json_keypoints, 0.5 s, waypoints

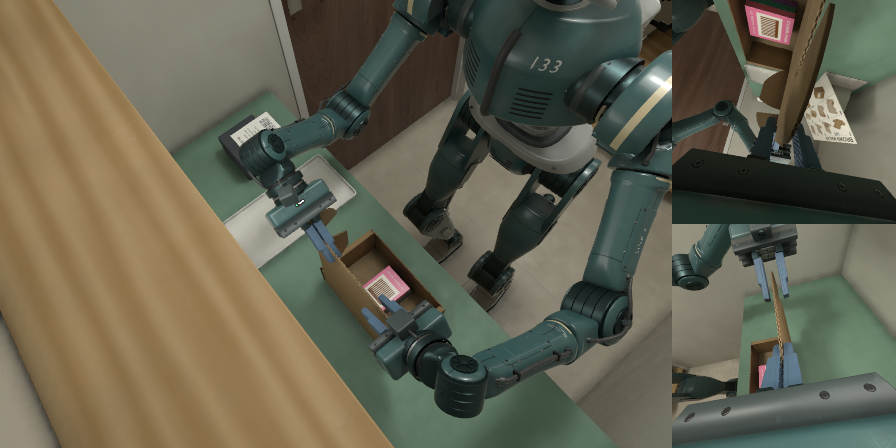R 537 6 284, 5 82 -57, 100 -5 2, 2. L 544 132 285, -4 -82 -57, 100 -6 0, 25. Base. Camera 676 308 1060, -21 -39 -90, -76 64 -10
{"right": {"points": [530.2, -92.2, 352.8, 525.4, 6.6, 283.9, 547.6, 5.4, 284.3]}, "left": {"points": [549.6, 230.5, 353.2, 566.7, 130.6, 285.2, 522.1, 133.1, 285.0]}, "base": [0.0, 0.0, 0.000]}

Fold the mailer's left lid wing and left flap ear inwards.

{"right": {"points": [530.3, -92.5, 353.1, 526.6, 6.2, 284.1, 546.5, 5.2, 284.5]}, "left": {"points": [548.4, 230.3, 353.3, 583.9, 129.8, 285.4, 504.3, 133.5, 285.1]}, "base": [-0.1, -0.1, 0.000]}
